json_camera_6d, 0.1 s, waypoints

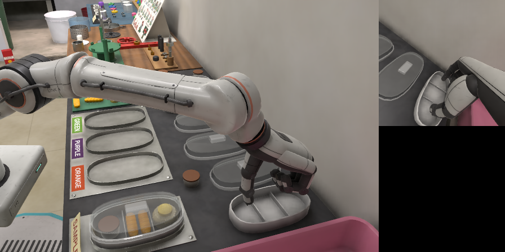R 181 145 712, -1 84 54, 94 -18 29, 56, tips 21 14 177, 22 119 178, 9 62 106, -14 57 94, -31 56 85. Base. Camera 563, 1 -84 -54
{"arm": {"position": [0.181, 0.145, 0.712], "rotation": [-0.336, -0.507, 0.794, 0.942, -0.176, 0.287], "gripper": 0.056, "thumb": [0.021, 0.014, 0.177], "index": [0.022, 0.119, 0.178], "middle": [0.009, 0.062, 0.106], "ring": [-0.014, 0.057, 0.094], "little": [-0.031, 0.056, 0.085]}, "base": [0.000, 0.000, 0.000]}

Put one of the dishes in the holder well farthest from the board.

{"arm": {"position": [0.182, 0.147, 0.712], "rotation": [-0.336, -0.507, 0.794, 0.942, -0.176, 0.286], "gripper": 0.056, "thumb": [0.022, 0.013, 0.176], "index": [0.022, 0.119, 0.178], "middle": [0.009, 0.062, 0.106], "ring": [-0.014, 0.058, 0.094], "little": [-0.029, 0.055, 0.084]}, "base": [0.000, 0.000, 0.000]}
